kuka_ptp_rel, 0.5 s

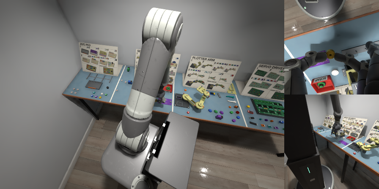R joints 89 31 0 131 5 20 -100, 78 -391 76, 5 -1 -100, 100 -7 5, 17, tips 0 -24 158, 30 97 175, 0 16 160, -30 98 175. Torso joints 866. Base. Head -64 56. Camera -29 92 873, 25 -50 -83, -90 -44 0

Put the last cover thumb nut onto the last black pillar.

PTP_REL {A1 -22.13, A2 -4.09, A3 -19.46, A4 -7.04, A5 6.16, A6 13.62, A7 48.27}
GRIP(2.1)
SET_ring({ring_x 0.0, ring_y -2.3, ring_z 0.7})
